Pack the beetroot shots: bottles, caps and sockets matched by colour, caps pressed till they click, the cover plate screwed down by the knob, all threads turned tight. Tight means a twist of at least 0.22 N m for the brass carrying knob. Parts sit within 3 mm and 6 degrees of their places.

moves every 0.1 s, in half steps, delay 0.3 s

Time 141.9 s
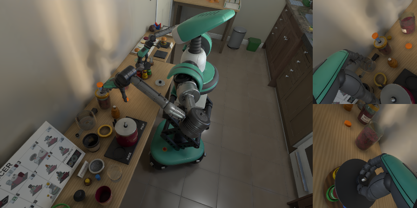C549 R485720559500600500425500434022t515528624i523565625m506565625r490543556l478542551e579651599 L460661405500600500578500438096t515512623i521394624m504394625r487393622l472396602e546639349

Rt501498500i500502500m500502500
Rt500498500i500503500m500503500
Rt500494500i500506500m500507500r500499501l500499501
Ri500506500r500499502l500500503
Rm501505500r500498506l500499504
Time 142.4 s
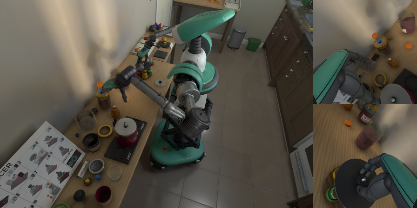C549 R485720559500600500425500434027t515525624i524568625m505567625r490543556l478542551e579651599 L460661405500600500578500438096t515512623i521394624m504394625r487393622l472396602e546639349

Rr500499504l501498506
R500496500r500498506l501499503
R500480500r500499505
R497462497t500497500i500503500m500503500l500500502e502486501
R482454482500504500500t500493500i500506500m500506500
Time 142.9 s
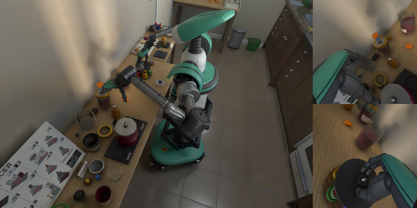C549 R485720559500600500425500434039t515520624i524574625m506574625r490541561l478540556e579651599 L460661405500600500578500438096t515512623i521394624m504394625r487393622l472396602e546639349

R463456463501508498500r500500501
R443464444501512498500
R429472432502516501500l501499501
R422476422501518503500e407460475
R422478421499518502500e400458463
